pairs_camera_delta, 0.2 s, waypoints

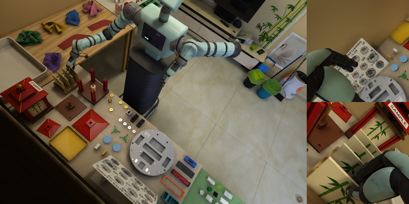R -617 -246 1376, -22 49 85, -58 63 -51, 0, tips 14 35 104, 18 47 105, 4 46 104. L 73 -124 992, -22 49 84, 58 -63 52, 81, tips 13 10 103, 18 -89 104, 3 -90 105. Base. Camera 1320, 22 -48 -85

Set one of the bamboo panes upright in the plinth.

R: position x=+2 y=-4 z=-7 thumb thumb_x=+0 thumb_y=+14 thumb_z=-6 index index_x=+0 index_y=-7 index_z=-3 middle middle_x=+0 middle_y=-7 middle_z=-4 | L: position x=+0 y=+0 z=+0 rotation rx=-0.1 ry=+0.0 rz=+0.0
